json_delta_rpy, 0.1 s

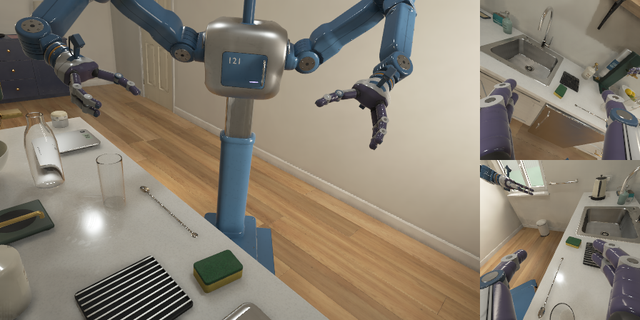R 623 -286 331, 32 85 -42, 91 -40 -9, 102, tips 0 -61 146, 12 58 147, -12 58 147. L 637 240 332, 70 -59 -39, -46 -80 38, 126, tips 0 75 145, 12 -74 147, -12 -74 147. Camera 1294 -7 548, -89 2 -46, -2 100 9

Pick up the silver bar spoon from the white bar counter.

{"right": {"position": {"x": -2.1, "y": 14.7, "z": -6.4}, "rotation": {"roll": -3.1, "pitch": 2.4, "yaw": -1.3}, "grip": 0.69, "thumb": {"thumb_x": 0.0, "thumb_y": 1.6, "thumb_z": -0.1}, "index": {"index_x": 0.0, "index_y": -3.5, "index_z": -0.2}, "middle": {"middle_x": 0.0, "middle_y": -3.5, "middle_z": -0.2}}}
